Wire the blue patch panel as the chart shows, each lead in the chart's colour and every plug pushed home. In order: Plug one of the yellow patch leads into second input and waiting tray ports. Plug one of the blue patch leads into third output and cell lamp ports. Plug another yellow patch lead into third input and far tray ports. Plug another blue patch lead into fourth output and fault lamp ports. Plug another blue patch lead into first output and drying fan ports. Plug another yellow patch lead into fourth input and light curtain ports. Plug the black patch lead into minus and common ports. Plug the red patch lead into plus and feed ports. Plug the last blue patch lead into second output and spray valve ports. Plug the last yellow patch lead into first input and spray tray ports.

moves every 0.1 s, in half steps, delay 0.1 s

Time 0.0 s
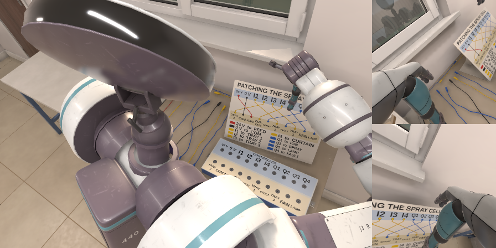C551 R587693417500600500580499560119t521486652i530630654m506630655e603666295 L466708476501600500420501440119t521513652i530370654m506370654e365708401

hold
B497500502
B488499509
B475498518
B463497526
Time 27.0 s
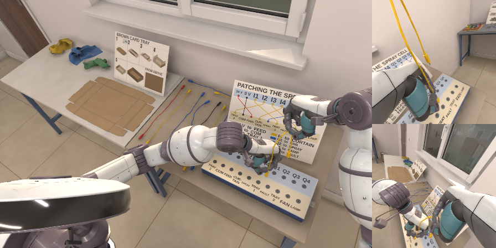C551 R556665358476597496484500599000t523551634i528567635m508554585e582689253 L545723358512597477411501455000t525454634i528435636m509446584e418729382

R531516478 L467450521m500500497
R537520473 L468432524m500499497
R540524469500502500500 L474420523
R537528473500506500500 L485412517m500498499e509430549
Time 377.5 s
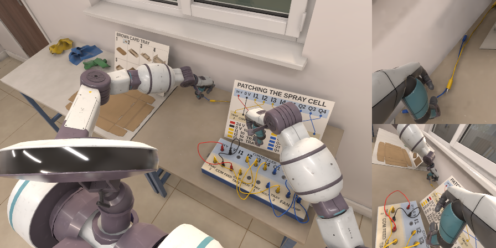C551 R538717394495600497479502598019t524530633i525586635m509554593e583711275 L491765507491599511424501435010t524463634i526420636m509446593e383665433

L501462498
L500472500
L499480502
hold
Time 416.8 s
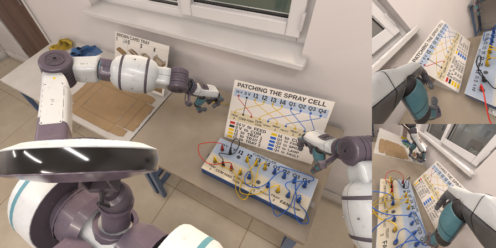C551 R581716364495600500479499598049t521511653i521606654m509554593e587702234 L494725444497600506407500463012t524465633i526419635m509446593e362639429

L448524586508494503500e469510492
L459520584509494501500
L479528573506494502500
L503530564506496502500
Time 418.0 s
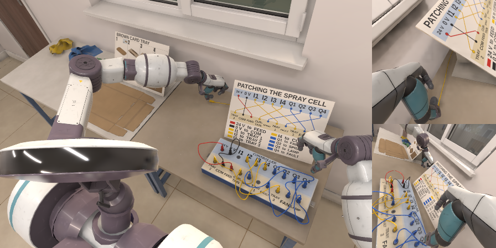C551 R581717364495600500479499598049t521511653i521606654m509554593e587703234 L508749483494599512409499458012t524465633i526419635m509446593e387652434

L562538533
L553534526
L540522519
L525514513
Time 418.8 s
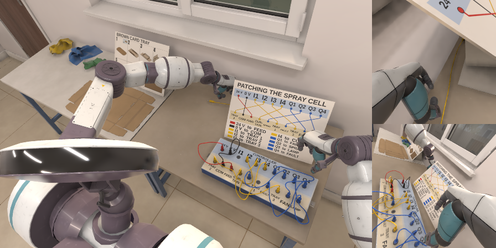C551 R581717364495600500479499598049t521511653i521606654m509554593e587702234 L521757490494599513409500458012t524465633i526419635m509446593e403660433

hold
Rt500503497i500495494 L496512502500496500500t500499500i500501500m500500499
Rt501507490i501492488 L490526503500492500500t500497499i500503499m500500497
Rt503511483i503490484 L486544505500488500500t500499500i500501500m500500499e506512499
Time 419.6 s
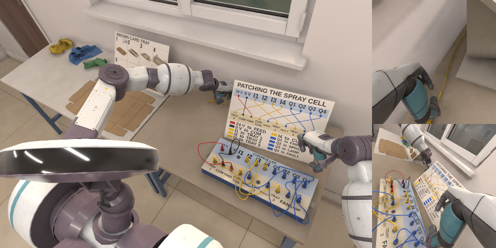C551 R581717364495600500479499598024t524527634i525588635m509554593e587703234 L518770491493599512415500447010t524464633i526420635m509446593e404666432

Ri500498500 L497526500
L500518500
L500512500
Rt500502499i500497499m500500499 L500506500
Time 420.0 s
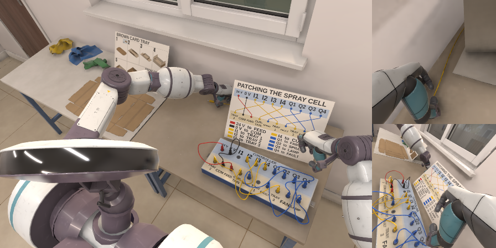C551 R581717364495600500479499598022t524528633i525587635m509554593e587703234 L518774492493599512415500447010t524464633i526420635m509446593e405668432

Rt500501500i500499500m499500500
Rt500501500i500499500m499500500
Rt500501500i500501500m500500501 Li499499501
Ri500501500 Li499498501
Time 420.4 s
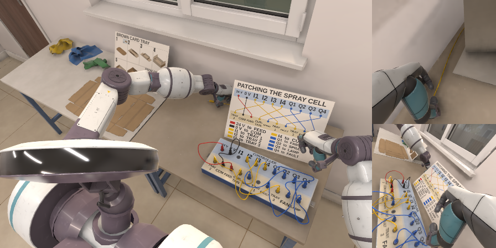C551 R581717364495600500479499598020t524529633i525585635m508554593e587703234 L518774492493599512415501447010t524464633i526420635m509446593e405668432

hold
Lt500499500i500500501
Lt500495500i500504501
hold
Li500504500
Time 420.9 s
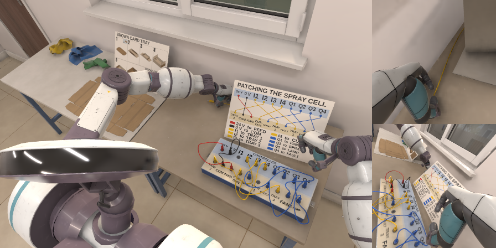C551 R581717364495600500479499598019t525530633i525586635m508554593e587703234 L518774492493599512415501447008t524462633i526421635m509446593e405668432

Lt500498500i501504500
Lt500498500i501504501
Lt500497500i500504501
Lt500497500i500504501
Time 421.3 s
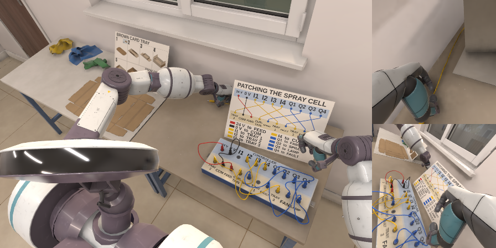C551 R581717364495600500479499598019t525530633i525586635m508554593e587703234 L518774492493599512415501447001t524458633i527427635m509446593e405668432

Lt500496500i500504501
Lt500496500i500504501
Lt500496500i500504501
Lt500496500i501504500
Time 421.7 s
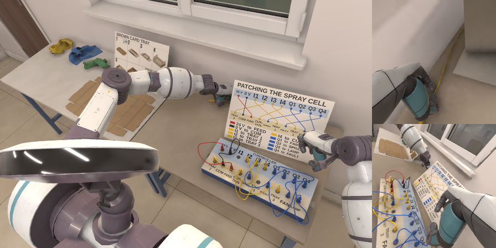C551 R581717364495600500479499598019t525530633i525586635m508554593e587703234 L518774492493599512415501447000t524454634i527432635m509446593e405668432

Lt500495500i501504500
Li500504500
Lt500499499i500501500
Lt500497498i500502499m500500499
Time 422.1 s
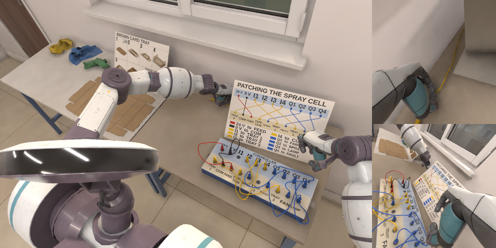C551 R581717364495600500479499598019t525530633i525586635m508554593e587703234 L518773492493599512415501447000t524451635i528434636m509446593e405668432

Lt501494497i501505498m500501496
hold
Lm500500496
L498502499m500500496
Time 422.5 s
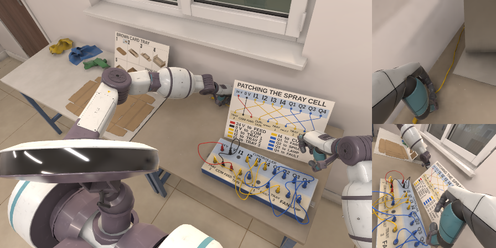C551 R581717364495600500479499598019t525530633i525586635m508554593e587703234 L518774492493599512415500447000t524451634i528434635m509446589e405668432

L498496499m500500496e500488500
L497484500m500500496
L497470500m500500496
L493460500i501504498m500500496
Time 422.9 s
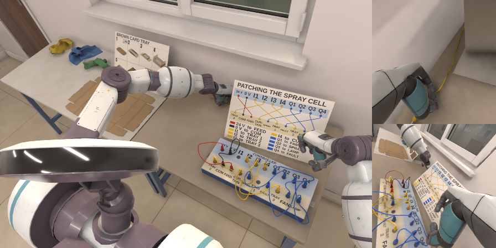C551 R581717364495600500479499598019t525530633i525586635m508554593e587703234 L517771492493599512415500447000t524451635i528435636m509446584e404666432

L492452501t500496497i500503498m500499497
L492452501t500496498m500499500
L490460500m500500502e483470503
L492472501m500500503
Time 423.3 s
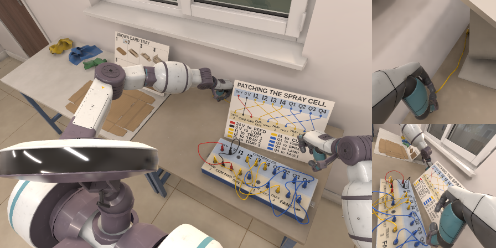C551 R581717364495600500479499598019t525530633i525586635m508554593e587703234 L515762492493599512415500447000t524452634i528434636m509445581e399660433

L496480502m500500503
L498492499
hold
hold
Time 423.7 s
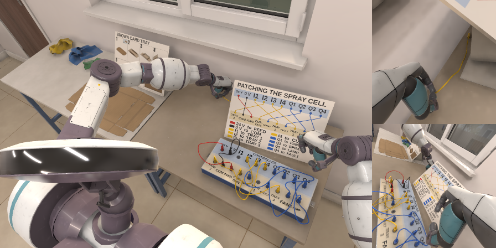C551 R581717364495600500479499598019t525530633i525586635m508554593e587702234 L515758492493599512415500447000t524452634i528434636m509445585e398658433

hold
hold
hold
hold
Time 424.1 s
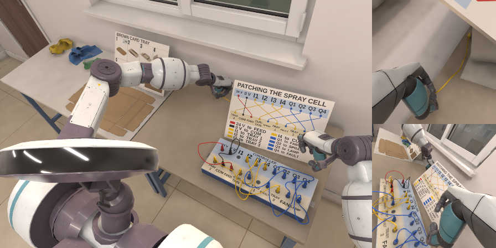C551 R581717364495600500479499598019t525530633i525586635m508554593e587702234 L515758492493599512415500447000t524452634i528434636m509445585e398658433

hold
L493492500
L486484499
L477472501
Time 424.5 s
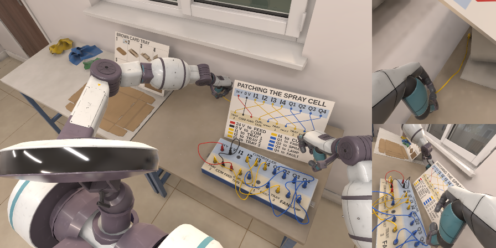C551 R581717364495600500479499598019t525530633i525586635m508554593e587702234 L514758492493599512415500447000t524452634i528434636m509445585e398658433

L470462500
L458448499e454464501
L448438500
R494500501 L443426500
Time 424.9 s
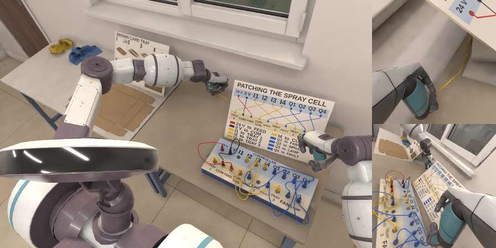C551 R581717364495600500479499598019t525530633i525586635m508554593e587703234 L508750492493599512415500447000t524452634i528434636m509445585e390653434

R485502504499502502500 L438420500
R474504506498504503500 L438414500t501495497m500500499e431452489
R464508508499506504500 L441412499i501504498m500500498
R452510512499508504500 L447408498t501494497m500500497
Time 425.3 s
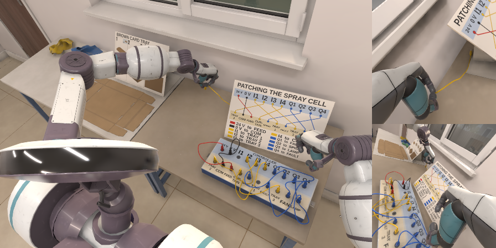C551 R577717365493600499481500598019t525530633i525586635m508554593e586704235 L493731492493599513415501447000t524451634i528434636m509445584e371641431

R439514515499508504500 L448410500i501505498m500499497e443464486
R429514520500510507500 L453406500m500499497e453458483
R422516522499510509500 L457402501
R417518522499510509500 L460402501m500500498
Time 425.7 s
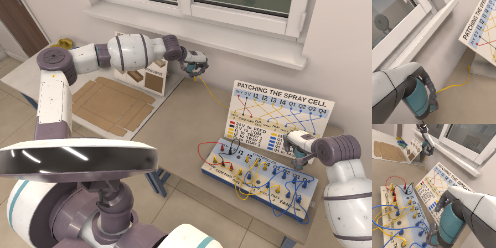C551 R563721369488599499488499599019t524530633i525586635m508554593e584709239 L482711492493599512415501447000t524451634i528435636m509444580e359634428

R417514522500512507500 L462400502
R416516520500512510500 L460402501e464468481
R417516522500512510500 L461402499e467466481
R424516519500510507500 L468408489e473470483
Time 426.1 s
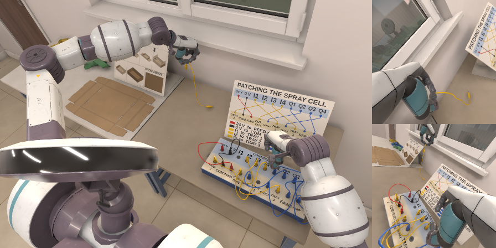C551 R547724373483598500496499600019t524530633i525586635m508554593e582715244 L475692492493599512415501447000t524451634i528435636m509444579e352629425

R433512518500510507500 L477416481497500500500e479472485
R443512513498508506500 L488430469496502499500
R456508513499506504500 L499436457494504498500
R469506509500504503500 L511452441493506500500
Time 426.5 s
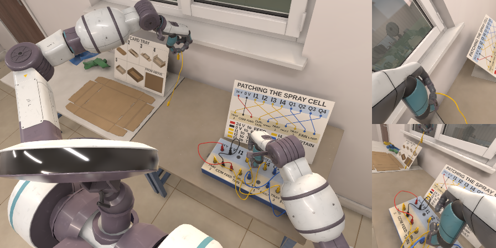C551 R532727376477597501503500600019t525530633i525586635m508554593e578722252 L470674488494599511415501448000t524451634i528435636m509444579e346624421

R479506505 L522462429491506499500e498480493
R490502500 L534472416491506496500e499482494
L539478409491506496500e502486497
R500500500 L540482405490508497500e506490499
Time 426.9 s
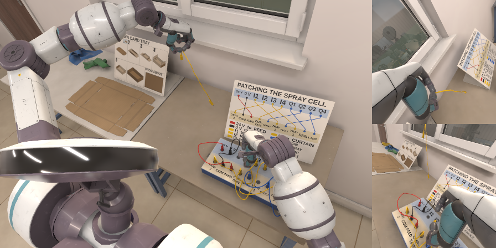C551 R527728378476597501505500600019t525530633i525586635m508554593e576725254 L474665472496600506412500452000t524451634i528435636m509444579e345620420

L538482407488508496500e510488500
L540482408489508495500e510486500
L541482406489508495500e516486502
L542482405488508496500e520484503
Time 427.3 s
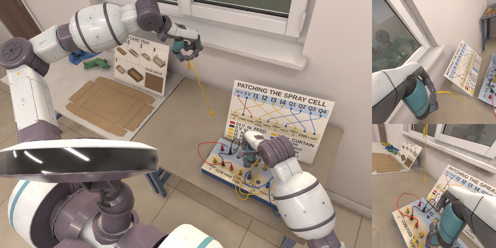C551 R527728378476597501505500600019t524530633i525586635m508554593e576725254 L482662452499600499410499457000t524451634i528435636m509444579e347618419

L541482406490508497500e522486504
L541480406491510496500e522486504
L541482406489510495500e523482502
L538482407489508495500e526480502
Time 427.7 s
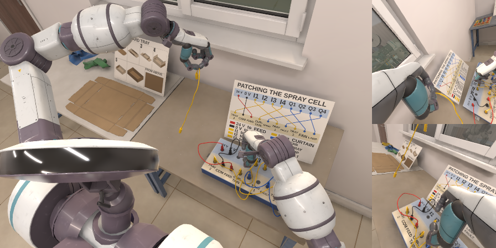C551 R527728378476597501505500600019t525530633i525586635m508554593e576725254 L492657428502600492407499464000t524451634i528435636m509444579e353613420

L540482405489508495500e530480502
L541482406489508495500
L540484408488508496500
L537484415490508497500e535482503
